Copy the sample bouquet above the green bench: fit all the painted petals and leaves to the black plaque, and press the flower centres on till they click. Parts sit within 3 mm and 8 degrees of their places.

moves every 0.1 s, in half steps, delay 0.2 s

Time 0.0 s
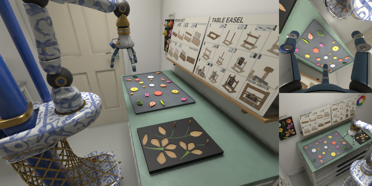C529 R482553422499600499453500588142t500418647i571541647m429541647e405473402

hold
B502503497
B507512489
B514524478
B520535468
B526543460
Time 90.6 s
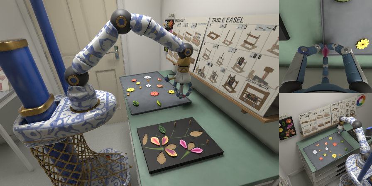C529 R555601415499600499535501594031t500486646i512507647m463521647e482501412

R493500431500566500500e500498494
R494500430500564500500
R493500431498564501500
R492500429498566501500
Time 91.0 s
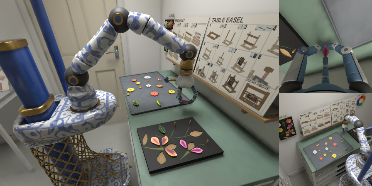C529 R553600400500600500575501566031t500486647i512507647m463521647e481500409

R493500431500566500500
R493500432500564500500
R494500430500564500500
R494500430499564498500
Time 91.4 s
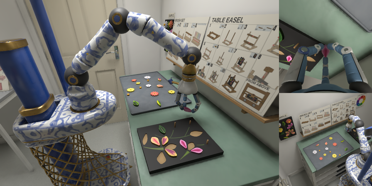C529 R552600385499600499598501521031t500486647i512507647m463521647e482501406

R493500431499566498500
R493498431500566500500
R493498431500564500500
R493500432500562500500
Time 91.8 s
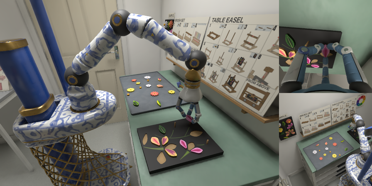C529 R550600369499600499596500471031t500486647i512507647m463521647e484503402

R493500439499558498500
R493504443497552499500
R495506449500548500500
R496510457500540500500
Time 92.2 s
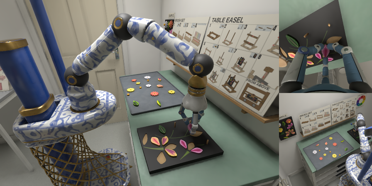C529 R549600355499600499572500431031t500486647i512507647m463521647e486506397

R498510463500534500500
R497514473500526500500
R497518480499518498500
R499516490
